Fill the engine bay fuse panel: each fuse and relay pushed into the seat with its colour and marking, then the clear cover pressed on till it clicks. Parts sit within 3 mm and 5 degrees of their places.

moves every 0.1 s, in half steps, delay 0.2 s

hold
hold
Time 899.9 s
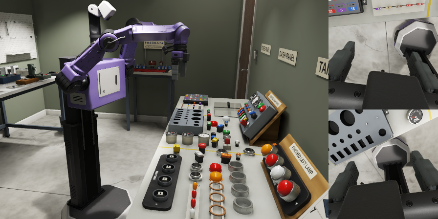C517 R519558573500600500455500411094e436513564 L526572696500600500455500411094e458497651

Re501504486
Re504506478
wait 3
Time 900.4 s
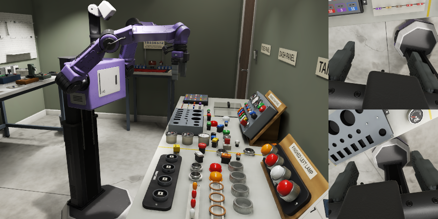C517 R519558573500600500455500411094e436513562 L526572696500600500455500411094e458497651

hold
hold
B500500499
B500500493
B499500480
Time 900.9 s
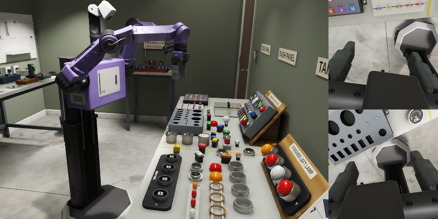C517 R519558573500600500455500411094e436514562 L526572696500600500455500411094e458497651

B498500465
R497500495 L500498496 B497500451
B497500441
L499498494 B497500432
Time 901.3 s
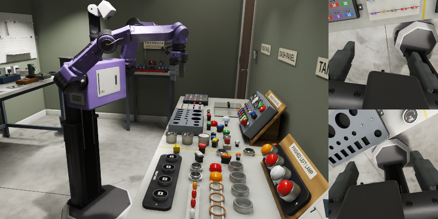C517 R514558565500600500449500414094e429514559 L530572688500600500449500414094e459497646

R496498497 B497500427
B496500425
B496500426
R498500501 B496500429
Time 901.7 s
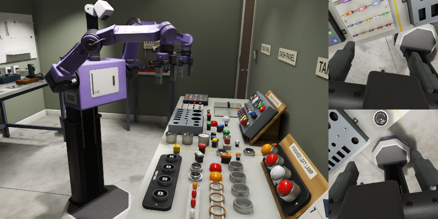C517 R500558545500600500434500425094e417513554 L537572663500600500434500425094e460497636

B497500436
B497500445
B498500457
R504500503 L502500504 B498500470
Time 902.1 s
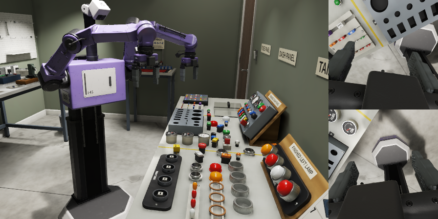C517 R477558526500600500420500440094e399513552 L539572633500600500420500440094e458497623

B499500485
R505498504 L501500506 B503500494
B513500495
B526500489
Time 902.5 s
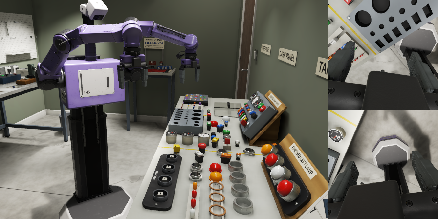C517 R466558518500600500415500448094e391514552 L538572620500600500415500448094e457497617

B539499482
B549499477
R501506488 B557499474
L500500496 B562499473
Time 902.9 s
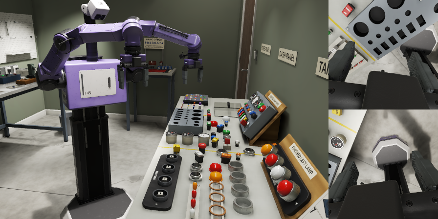C517 R468558506500600500412500452094e394514540 L543572604500600499412500452094e463497601

R498500501 L500500500 B564498470
B564498470
B560498472
B553499476
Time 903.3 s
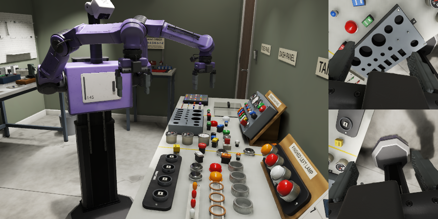C517 R470558476500600500409500459094e399513516 L554572567500600500409500459094e473497572

B544499480
B534499485
B521500490
R499496507
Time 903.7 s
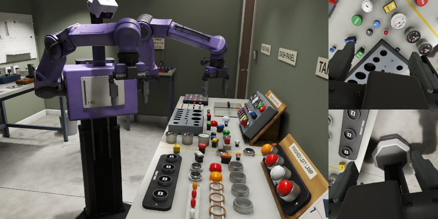C517 R469559451500600501406500466094e401513499 L559572537500600500406500466094e479497549

hold
L498498510
hold
hold
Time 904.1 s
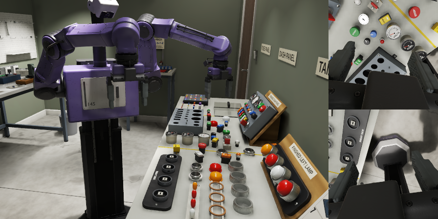C517 R469558448500600500406500467094e402514497 L560572533500600500406500467094e479497547

R497502495 L503504494500498500492
R478500498 L519512488494488497500
R452498503 L540526481485474492481
R418498503 L568546466475458486500
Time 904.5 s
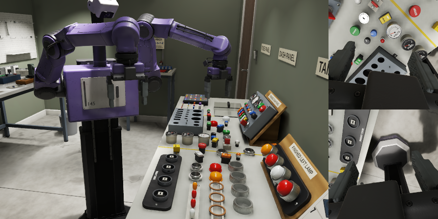C517 R469558448500600500406500467094e401513497 L560572532500600500406500466086e480497547

R390498502 L595562452466442479487
R371500500 L613570445464432474500e564524464
R362500500 L625572445464426471491e564534455
R359500502 L630568451471422470500e563546444
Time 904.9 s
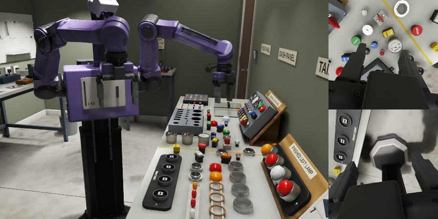C517 R457558448500600500406500467094e387504500 L570579527508599488416500446057e488499544

R357500503 L636564458476420472496e563560435
R357500503 L640558465484416474500
R358500501e383490523 L642554470490414481500
R358500501e384498525 L644548473495414487500
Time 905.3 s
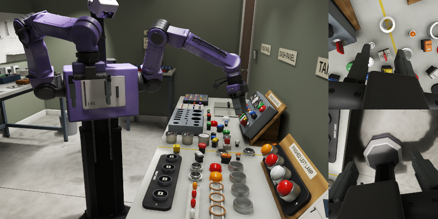C517 R438558448501600500406500467094e373499503 L588589520527594481440500420044e496505537

R358500501e384506525 L642546477498414492500
R356500501e374524514 L628556482499422494500
R356500501e363546502 L607570489500434496500
R358500501e358568492 L573576493500454496500
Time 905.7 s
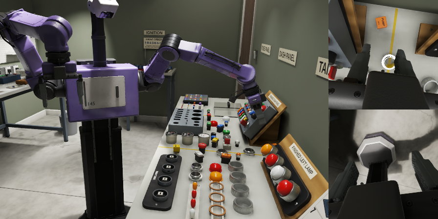C517 R413558449501600500406501467094e350499508 L612597515540591495488500401044e512525524

R362500500e366582490 L541570496
R382500499e389578491 L517548498
R409500498e418568491 L506526499499496498500
R443500499 L502510499
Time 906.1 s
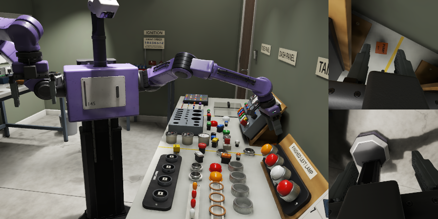C517 R392558449501600500406501466094e328510507 L624609514541591506512501401044e521538523

hold
hold
hold
hold
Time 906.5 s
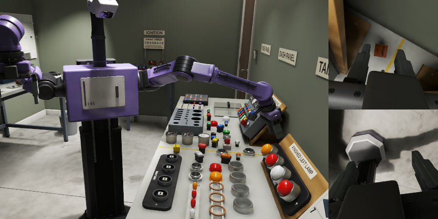C517 R383558449501600500406501467094e322515506 L624611514542591506513500401044e521539522

hold
hold
hold
L502520499500500500496
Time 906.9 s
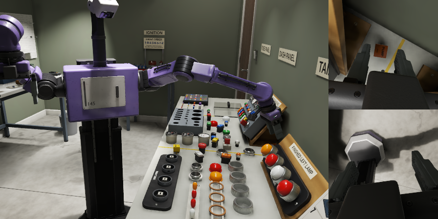C517 R382558449500600500406500467094e322515506 L624611514542591506513500401044e521539522

L503540501500498500493
L501560502
L502570504
L501568502
L501556502
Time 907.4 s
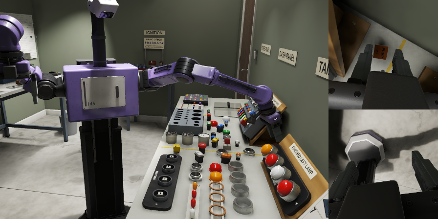C517 R382558449500600500406500467094e322515506 L625617514542591506514500401037e522543522

L500536500
hold
hold
hold
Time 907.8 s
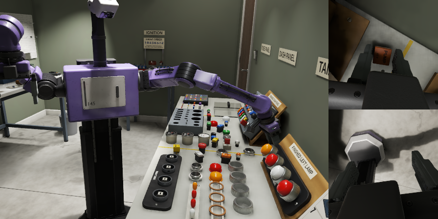C517 R382558449500600500406500467094e322515506 L625625514542591506514500401037e524546522

hold
L496500502
L494500501
hold
hold
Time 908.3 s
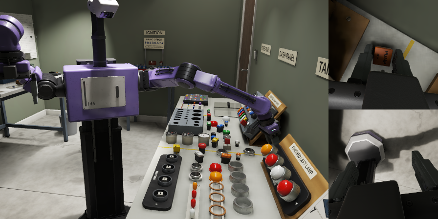C517 R382558449500600500406500467094e322515506 L625626515542591506514500401037e524546522

hold
hold
L500500500500500500463
hold
hold
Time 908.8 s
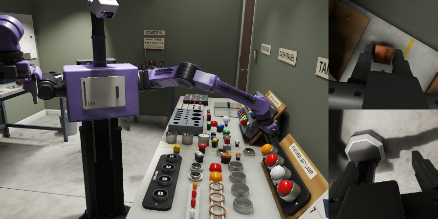C517 R382558449500600500406500467094e322515506 L624626515542591506514500401037e523546522

hold
hold
Le509478513
L499500503e518462526
Le529452537
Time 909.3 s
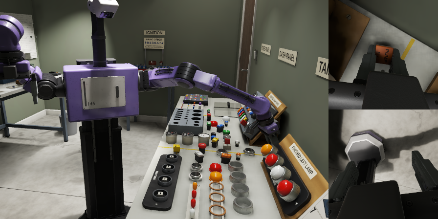C517 R382558449500600500406500467094e322515506 L624626514542591506514500401027e523545522

Le530452543
Le531456545
L501500497e531462547
Le531466547
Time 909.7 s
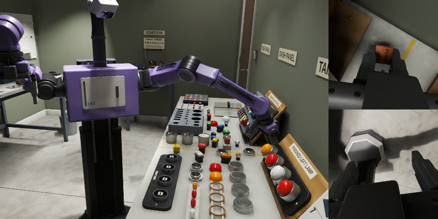C517 R382558449500600500406500467094e322515506 L624626515542591506514500401027e528538528

Le531470549
Le532476548
Le531480549
hold
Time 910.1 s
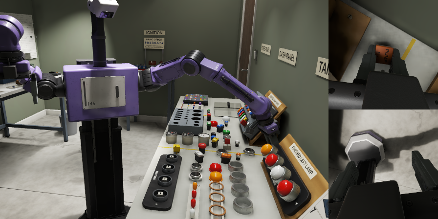C517 R382558449500600500406500467094e322515506 L624626515542591506514500401027e532533535

L499496498
L500478500
L499452498
L500422500
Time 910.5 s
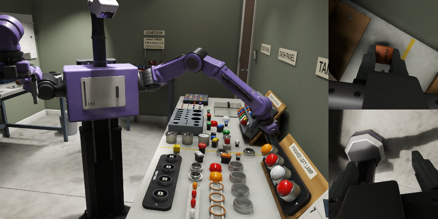C517 R382558449500600500406500467094e322515506 L624625515542591506514500401027e535531539

L497400499
L482390505500498500500
L462392509500496500500e456424523
L428416513500494500500
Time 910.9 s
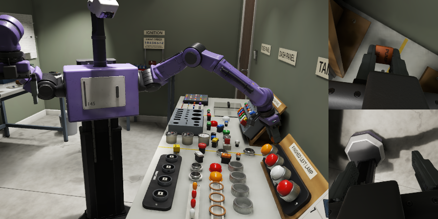C517 R382558449500600500406500467094e322515506 L624614514542591506514500401027e533526541

L398442520500490500500
L374470523503488501500
L363486527503486501500
L357496528501486502500
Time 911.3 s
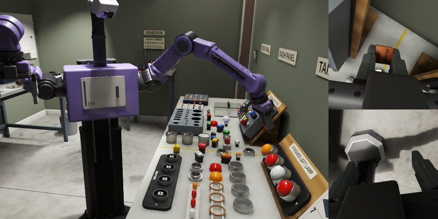C517 R382558449500600500406500467094e322515506 L610601517542590507518499402027e520511544

L355500529501486502500
L353502530501486502500
L353502530501486502500
L355502529501486502500e386470515
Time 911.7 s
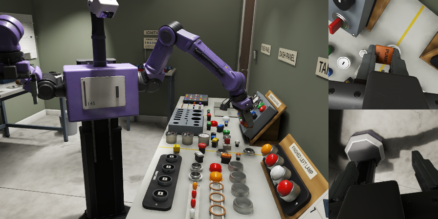C517 R382558449500600500406500467094e322515506 L588600521541590510525500403027e502503543

L359502529501486502500e390474524
L382502524
L407502520501492502500
L441502513501494502500
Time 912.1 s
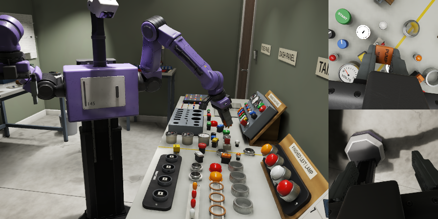C517 R382558449500600500406500467094e322515506 L567600525541590513531500405027e485498545

hold
hold
hold
hold
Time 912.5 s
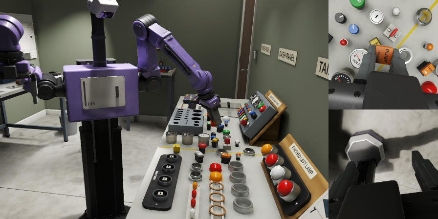C517 R382558449500600500406500467094e322515506 L560600526540591514534500406027e479498547

L498500501
R498500501 B499500501
B496500506
L500500500 B489500516
B480499530
